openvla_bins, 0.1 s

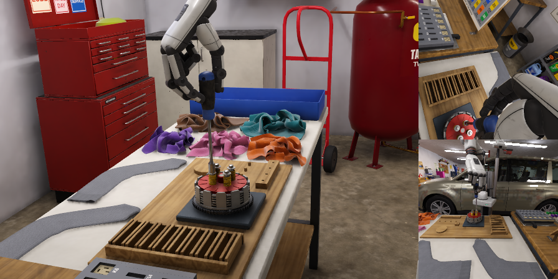R -5 -108 1002, 36 86 36, -89 43 -13, 26, tips 21 43 176, 34 90 178, 8 91 178, -15 61 79, -31 59 72. Base. Camera 506, -4 -95 -30

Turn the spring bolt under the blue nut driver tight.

128 128 128 130 160 139 21 128 128 128 128 128 128 128 128 128 128 128 128 128 128 128 128 128 128
